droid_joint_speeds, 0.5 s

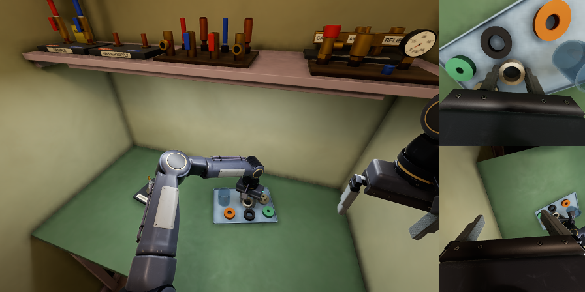R joints -37 4 -9 85 -17 100 27, 356 -165 416, 0 0 -100, 0 100 0, 110. L joints 17 68 46 74 -68 71 39, 575 127 25, 0 0 -100, 8 100 0, 48. Torso joints 513. Base. Camera 53 36 741, 73 33 -60, 41 -91 0

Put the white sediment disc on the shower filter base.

[0.00, 0.00, 0.00, 0.00, 0.00, 0.00, 0.00, 0.00, 0.16, -0.34, 0.16, 0.13, 0.17, 0.19, -0.14, 0.60, 0.001, 0.000, 0.000, 0.000]
